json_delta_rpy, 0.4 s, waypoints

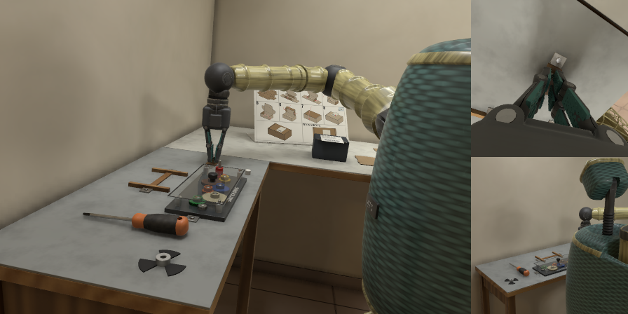R 544 -432 29, -1 0 -100, -100 -7 1, 8. Base. Camera 405 589 293, 7 -97 -25, -99 -9 9

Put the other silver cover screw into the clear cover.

{"arm": {"position": {"x": 0.0, "y": -0.1, "z": 6.4}, "grip": 0.05}}
